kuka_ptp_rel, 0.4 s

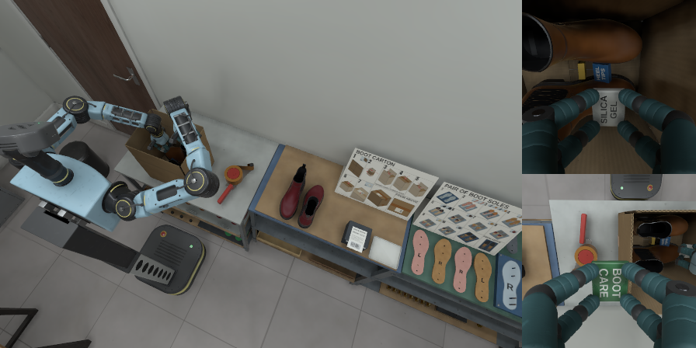R joints 127 59 -108 110 112 -96 -40, 425 -243 491, 0 1 -100, 0 100 1, 21, tips 18 -17 131, 19 20 131, -19 20 132, -19 -18 131. L joints 88 8 -110 79 90 -75 -19, 468 11 229, 0 10 -100, 0 100 10, 18, tips 19 17 131, 19 -17 131, -19 -17 131, -19 17 131. Torso joints 936. Base. Camera -60 -785 1482, 41 18 -89, 39 -92 0

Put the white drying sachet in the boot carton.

R: PTP_REL {A1 -0.04, A2 0.05, A3 -0.03, A4 0.13, A5 -0.06, A6 0.08, A7 0.06}
R: GRIP(6.2)
L: PTP_REL {A1 -9.55, A2 -5.49, A3 -4.63, A4 -12.52, A5 -3.15, A6 7.39, A7 -3.46}
L: GRIP(2.9)
